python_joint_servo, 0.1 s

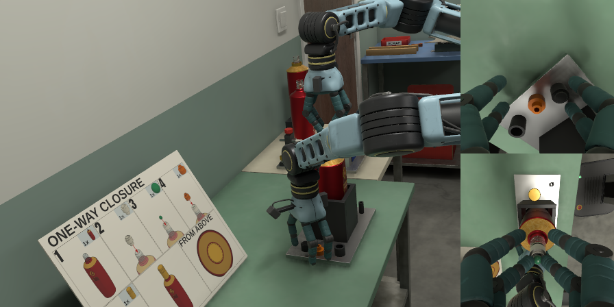R joints 114 11 -101 73 -66 91 67, 501 -12 277, 0 0 -100, -99 12 0, 25, tips 19 -21 131, 19 20 131, -19 12 132, -19 -11 131. L joints 95 22 -121 77 -78 63 -2, 533 124 34, 0 0 -100, 62 -79 0, 71, tips 19 44 131, 19 -43 131, -19 -44 131, -19 44 131. Torso joints 669. Base. Camera 276 1145 673, 35 -87 -35, -94 -33 -14
right.servo_j([1.987, 0.197, -1.770, 1.280, -1.149, 1.584, 1.168])
right.gripper.move(0.025)
right.move_thumb(0.019, -0.021, 0.131)
right.move_index(0.019, 0.020, 0.131)
right.move_middle(-0.019, 0.012, 0.132)
right.move_ring(-0.019, -0.011, 0.131)
left.servo_j([1.659, 0.389, -2.104, 1.339, -1.360, 1.106, -0.028])
left.gripper.move(0.071)
left.move_thumb(0.019, 0.044, 0.131)
left.move_index(0.019, -0.043, 0.131)
left.move_middle(-0.019, -0.044, 0.131)
left.move_ring(-0.019, 0.044, 0.131)
torso.move(0.669)
base.move(0.000, 0.000, 0.000)

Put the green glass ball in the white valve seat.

right.gripper.move(0.026)
right.move_thumb(0.019, -0.022, 0.131)
right.move_index(0.019, 0.021, 0.131)
right.move_ring(-0.019, -0.013, 0.131)
